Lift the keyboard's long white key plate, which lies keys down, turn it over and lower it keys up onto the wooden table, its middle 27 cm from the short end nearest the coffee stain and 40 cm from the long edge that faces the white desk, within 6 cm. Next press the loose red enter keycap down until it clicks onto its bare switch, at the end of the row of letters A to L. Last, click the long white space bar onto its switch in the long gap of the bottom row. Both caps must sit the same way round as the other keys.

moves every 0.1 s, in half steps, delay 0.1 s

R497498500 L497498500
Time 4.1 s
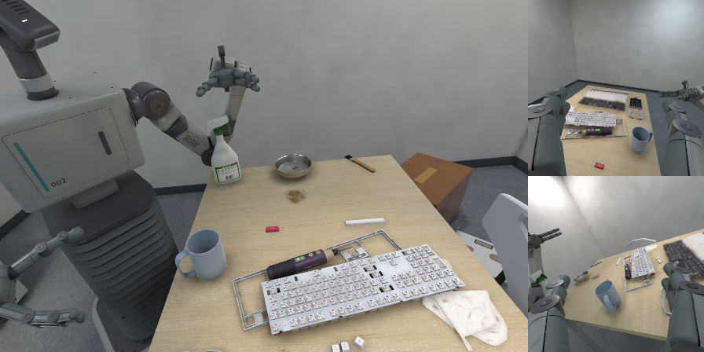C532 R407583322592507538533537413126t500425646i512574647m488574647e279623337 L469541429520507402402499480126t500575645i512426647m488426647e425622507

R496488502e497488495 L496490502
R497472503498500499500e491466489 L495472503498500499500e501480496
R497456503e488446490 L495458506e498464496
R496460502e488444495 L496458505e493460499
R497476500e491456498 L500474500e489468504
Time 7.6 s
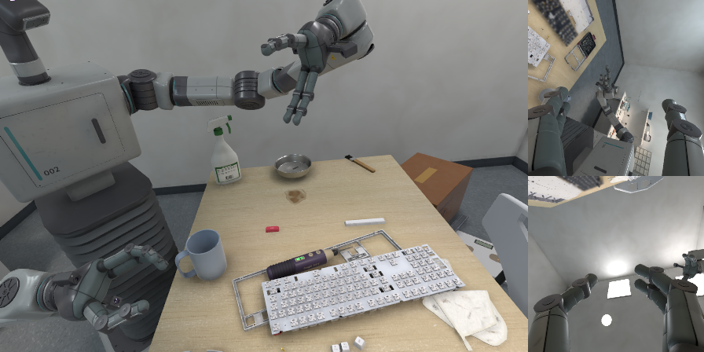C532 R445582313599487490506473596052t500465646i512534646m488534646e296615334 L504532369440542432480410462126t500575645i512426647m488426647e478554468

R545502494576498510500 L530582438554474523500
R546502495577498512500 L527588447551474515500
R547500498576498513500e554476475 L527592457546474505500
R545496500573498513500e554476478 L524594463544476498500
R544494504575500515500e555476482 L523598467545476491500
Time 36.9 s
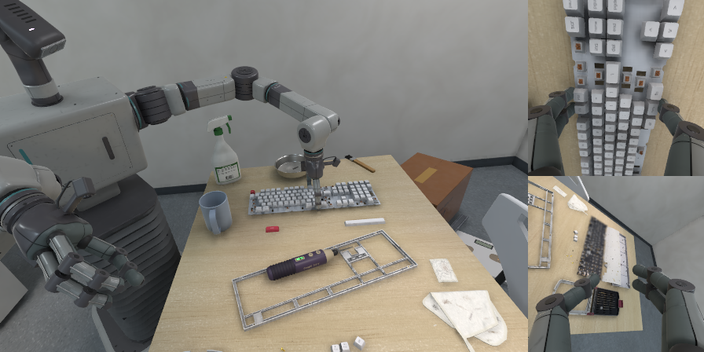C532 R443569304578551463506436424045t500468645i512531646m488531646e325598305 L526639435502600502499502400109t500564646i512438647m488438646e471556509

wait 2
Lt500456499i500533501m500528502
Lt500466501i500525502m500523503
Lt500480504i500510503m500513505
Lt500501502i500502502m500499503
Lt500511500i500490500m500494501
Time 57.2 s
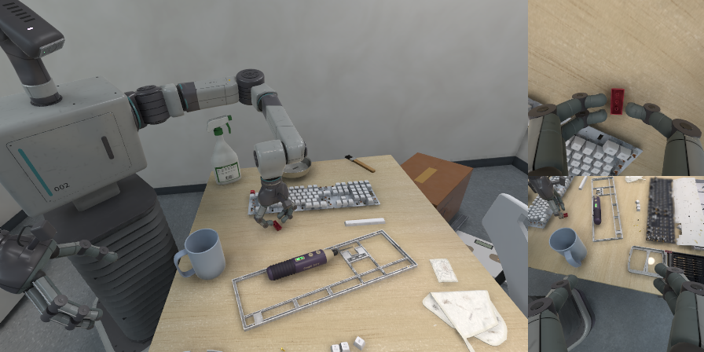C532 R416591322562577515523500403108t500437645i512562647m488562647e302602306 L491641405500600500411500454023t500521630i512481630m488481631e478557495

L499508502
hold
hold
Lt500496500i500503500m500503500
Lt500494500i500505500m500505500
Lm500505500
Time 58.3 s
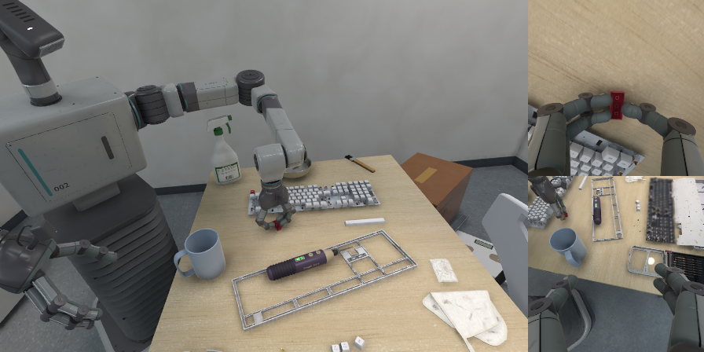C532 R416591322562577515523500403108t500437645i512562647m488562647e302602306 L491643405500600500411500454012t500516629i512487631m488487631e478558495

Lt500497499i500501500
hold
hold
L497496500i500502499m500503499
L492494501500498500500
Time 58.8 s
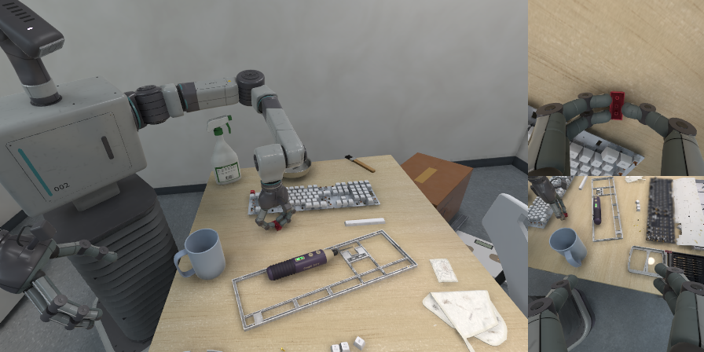C532 R416591322562577515523500403108t500437645i512562647m488562647e302602306 L491644405500600500411500454012t500516629i512487630m488487630e478558495

L474492499500494500500
L457494497498490499500
L442496497498488499500
L436496497500486500500
L432496496502484501500
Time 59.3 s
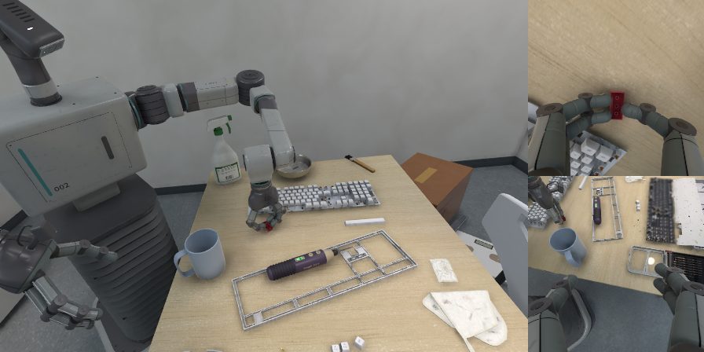C532 R416591322562577515523500403108t500437645i512562647m488562647e302602306 L482643405501600499415500447012t500516629i512487630m488487630e477558496

L433498495500484500500e506496484
L433498495500484500500
L435496496500486500500
L435496496500486500500
L436498497500486500500
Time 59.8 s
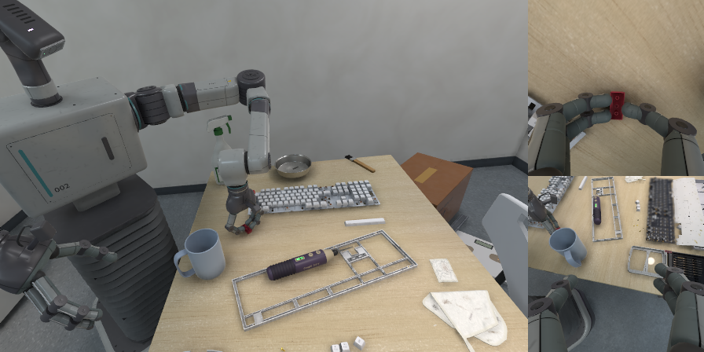C532 R416591322562577515523500403108t500437645i512562647m488562647e302603305 L464643404501600500424500435012t500516629i512487630m488487630e478558493

L446498498500488500500
L456498499500490500500
L474500499
L490502499500498500500m500502500
Lt500499500i500501500m500501500
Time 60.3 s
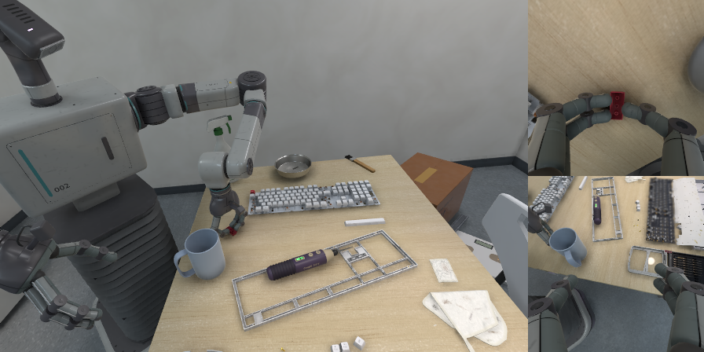C532 R416591322562577515523500403108t500437645i512562647m488562647e302603305 L455643403501600500429500430012t500516629i512487630m488487630e479558490

Lt500501500i500499500m500499500
Lt500502500i500498500m500498500
Lt500503500i500497500m500497500
Lt500503500i500497500m500497500
Lt500503500i500496500m500496500
hold
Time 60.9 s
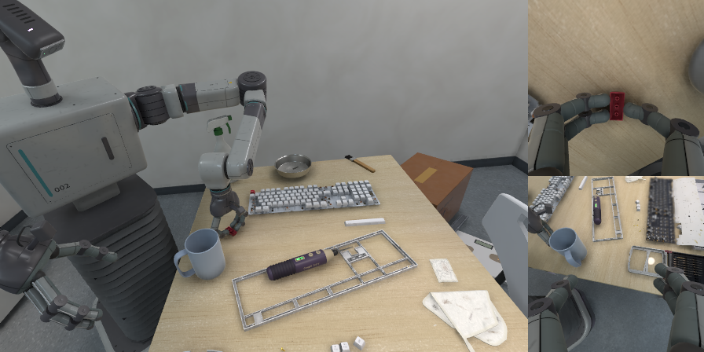C532 R416591322562577515523500403108t500437645i512562647m488562647e302603305 L455644403501600500429500430018t500519629i512484630m488484630e479558490

hold
hold
Lm500499500
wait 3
R511500536497492503500t500504500i500498500m500497500 L499464502t500501500i500498500m500499500
R525504569495482509500t500510500i500492500m500492500 L500432503497500503500
R535504591494476510500t500512500i500488500m500488500 L510422504489500509500m500499500
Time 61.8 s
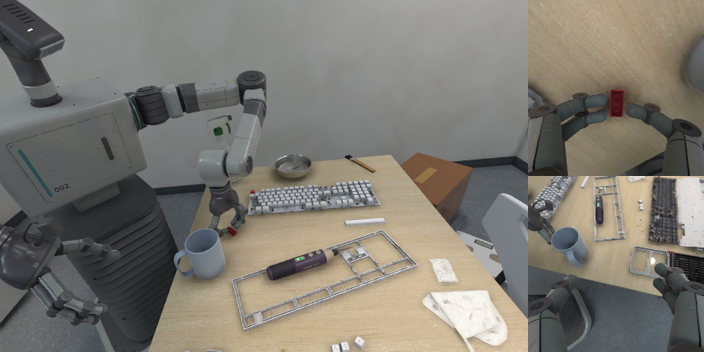C532 R417592326560578516527499404105t500439645i512561647m488560647e304603305 L455640403501600500429500430023t500521629i512481630m488481631e479558491

R533504590494478510500t500509500i500488500m500488500 L522438508483498517500
R533504593494478510500t500506500i500488500m500488500 L532448512476498522500
R532504588494478510500t500504500i500488500m500488500 L535456512472498526500
R530504587494478510500t500505500i500488500m500488500 L538462512471498528500
R532504586494478510500t500507500i500495500m500495500 L538462512471498528500
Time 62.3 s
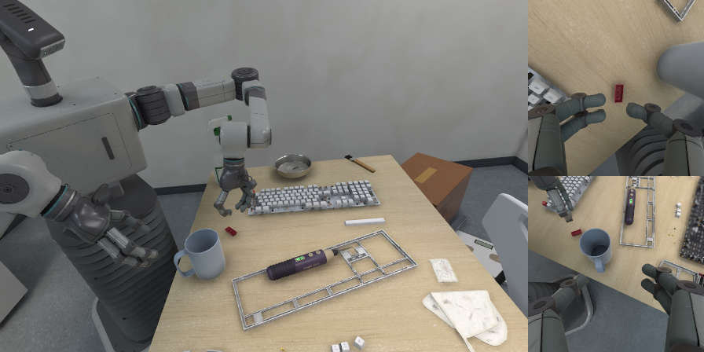C532 R426594349548585522545497411074t500451645i512542647m488542647e324601307 L462626405484597482432475431025t500521629i512480630m488480631e472557507

R532504588494476510500t500509500i500495500m500495500 L538460512469498529500
R532506586494478510500t500509500 L536462510469500529500
R532508586494478510500t500499500i500496500m500496500e576472526 L538462512468498528500
R531510583492480512500t500503499i500494499m500494499e569454515 L538462512469498526500
R529516576492484512500t500501500i500499500m500499500e565454520 L536462510471498528500
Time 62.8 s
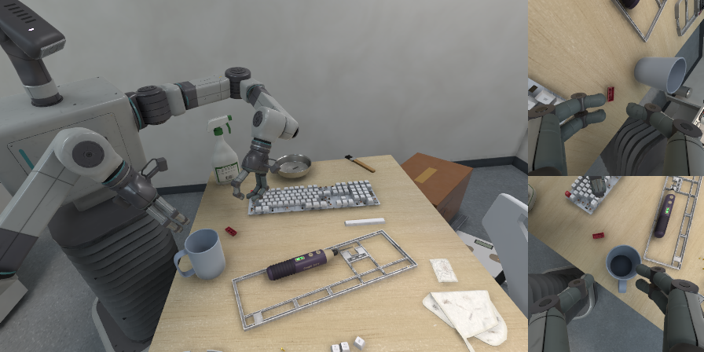C532 R435596371534591525562498422059t500459646i512535647m488535647e344597313 L472616407461581457443442442025t500521629i512479630m488480631e464558520

R531522572491488513500t500505500i500498500m500499500 L536462510471498528500
R533528566491488513500i500503500m500503500 L536462510468498528500
R533532563488490514500t500502500i500502500m500502500 L536462510468498528500
R532540557487494515500e560472547 L535464509471498528500
R533544553484496515500e560454541 L535462509471498528500
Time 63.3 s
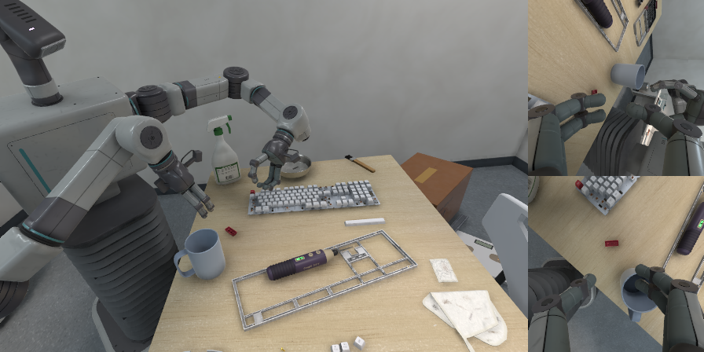C532 R443604388520596519571499429054t500463645i512535646m488535646e361588322 L481607409445555438462417460025t500521629i512479630m488480631e461558524

R533550547483498517500e557456547 L535462509469498529500
R534552543483500517500e555468558 L535464509468498528500
R533554542484500515500e551462560 L533464510469498526500
R528554538485500514500e545464558 L533462510471498528500
R520552528488500508500e532484552 L532462509471500528500
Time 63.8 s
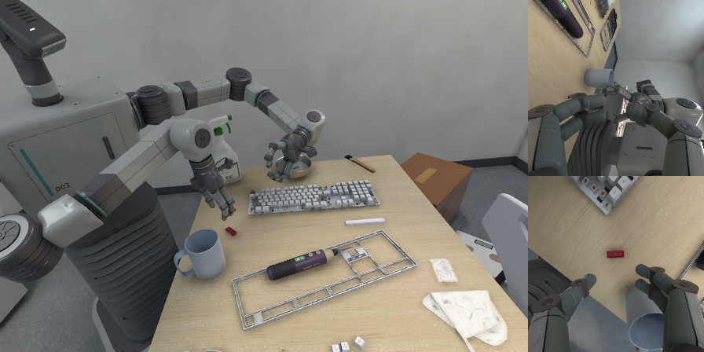C532 R452618400505600505572500430054t500463645i512535646m488535646e376578335 L491597412436522426484403484025t500521629i512479630m488480631e463559521

R513558519492500506500e519506543 L532466506471500528500
R506556508 L519476503480498517500
R499554502 L504488501
R494534500
hold
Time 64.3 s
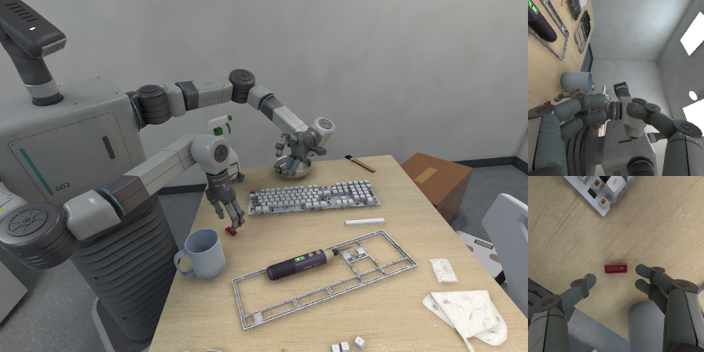C532 R455633403500600500572500430054t500463645i512535646m488535646e379579343 L497591413435500424500400500025t500521629i512479630m488480631e466560517

hold
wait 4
L494496498
hold
hold
hold
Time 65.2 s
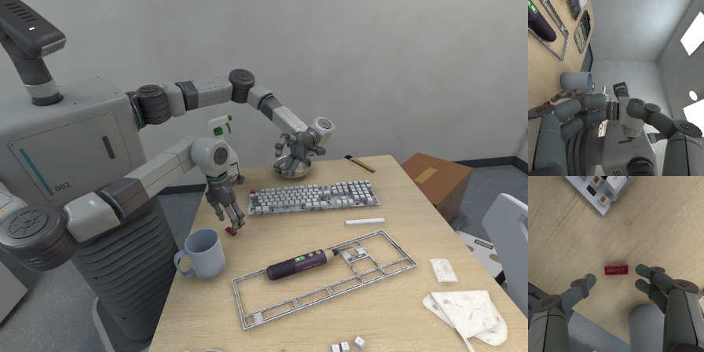C532 R455633403501600500572500430054t500463645i512535646m488535646e379580343 L496591412435500424500400500025t500521629i512479630m488480631e466560518

R498514499499500502500t500501500i500499500m500499500
R500532497t500505500i500496500m500497500
R498538499t500501500i500499500m500499500
R498528499t500504500i500497500m500497500
R497514497t500499500i500500501m500499500
Rt500499500i500500501
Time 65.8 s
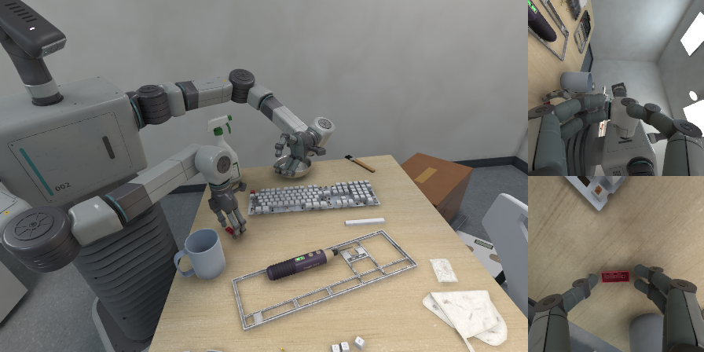C532 R455640403500600500572500430050t500466645i512533647m488533646e379582344 L496591412435500424500400500025t500521629i512479630m488480631e466560518

Rt500499500i500501500
R497498500500502500500t500503500i500497500m500497500
Rt500505500i500494499m500495500
Rt500505500i500495500
Rt500505500i500495500m500495500
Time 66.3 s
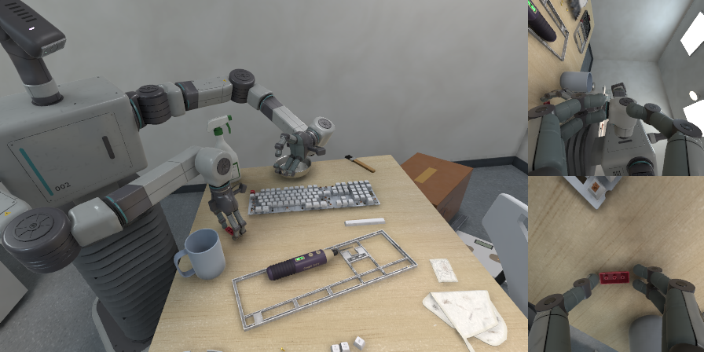C532 R455641403500600499571500430045t500468645i512531647m488530646e379583344 L496591412435500424500400500025t500521629i512479630m488480631e466560518

Rt500505500i500495500m500495500
Rt500501500i500495500m500495500
Rt500502500i500499500m500499500
Rt500506498i500497499m500497499
Rt500510497i500495498m500495498
Ri500494498m500494498
Rt500509498i500493499m500493499
Ri500493499m500493499
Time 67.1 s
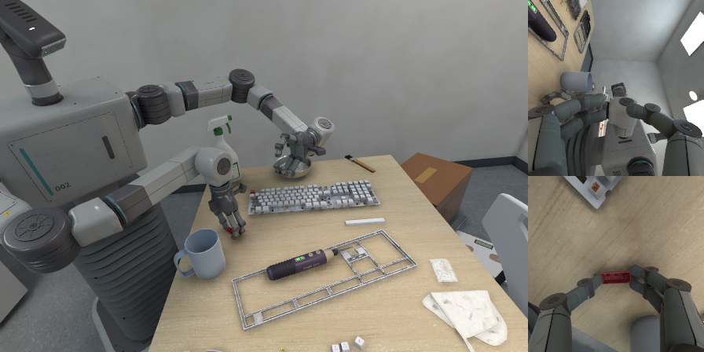C532 R455641403500600499571500430037t500473645i512527646m488527646e379583344 L496591412435500424500400500025t500521629i512479630m488480631e466560518

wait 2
R497482500
R497464500501500498500
R500454497504500495500
R502456494509500492500
R505458491516498485500e485496466
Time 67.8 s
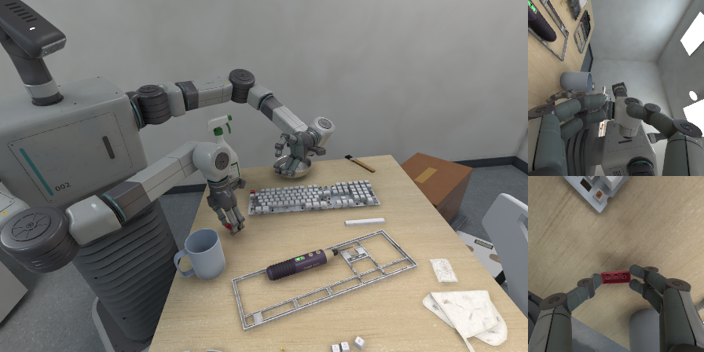C532 R455636403501600501571500430037t500473645i512527647m488526647e378581343 L496591412435500424500400500025t500521629i512479630m488480631e466560518

R509458487523498480500e475504452
R510460485527498475500
R513460485528498474500
R513460485529498472500
R513462485529498472500 L496496502
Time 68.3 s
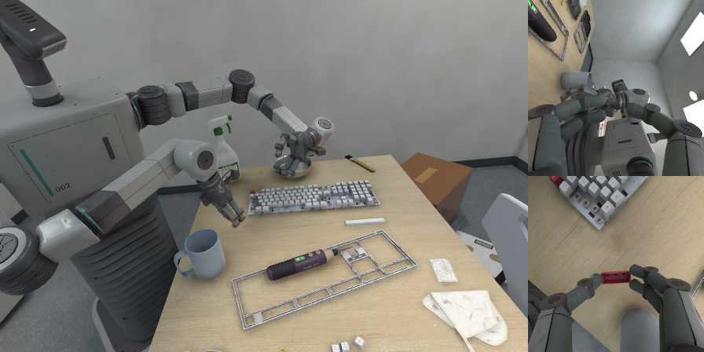C532 R459626400518596520572500431037t500473645i512527647m488526647e371584331 L496591412435500424500400500025t500521629i512479630m488480631e466561518

R510464485531500474500
R512462486529498475500
R513462485529498472500
R513462485529498472500e459530480
R512464484529498472500e459530483
